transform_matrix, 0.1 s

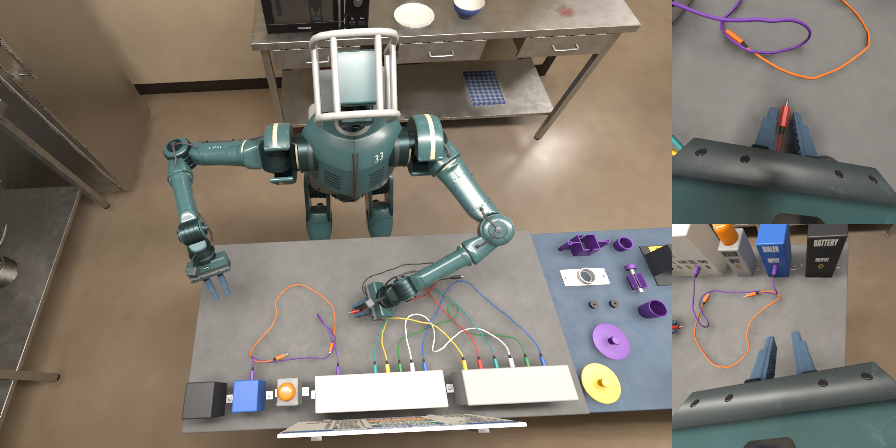R 412 -413 171, 61 19 -77, 29 -96 0, 22. L 453 -8 16, 10 -65 -75, -99 -15 0, 20. Base. Camera 702 -68 1159, -45 1 -89, 6 100 -2
right matrix: 0.737 0.290 0.611 0.412 0.222 -0.957 0.186 -0.413 0.638 -0.002 -0.770 0.171; gripper: 0.022
left matrix: 0.120 -0.988 0.098 0.453 -0.745 -0.155 -0.649 -0.008 0.656 0.005 -0.755 0.016; gripper: 0.020
base: 0.000 0.000 0.000

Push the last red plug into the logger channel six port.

right matrix: 0.737 0.290 0.610 0.412 0.222 -0.957 0.187 -0.413 0.638 -0.002 -0.770 0.171
left matrix: 0.118 -0.989 0.093 0.452 -0.745 -0.150 -0.650 -0.009 0.656 0.007 -0.755 0.015; gripper: 0.000
